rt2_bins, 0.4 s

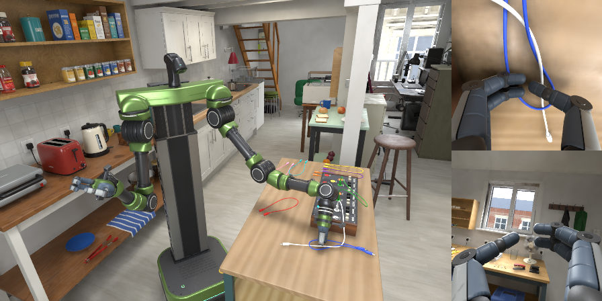R 501 -467 450, 69 -52 51, -68 -70 22, 21, tips 0 -19 129, 12 18 131, -12 18 131. L 688 412 1, 3 -3 -100, 65 -76 4, 4, tips 0 11 129, 12 -10 131, -12 -10 130. Base. Camera 1390 -337 877, -84 37 -39, 42 91 -5

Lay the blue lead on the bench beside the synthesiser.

0 128 128 128 128 128 128 213 128 128 128 128 128 128 128 128 128 120 120 129 128 128 128 247 128 128 128 128 128 128 128 128 128 128 128 128
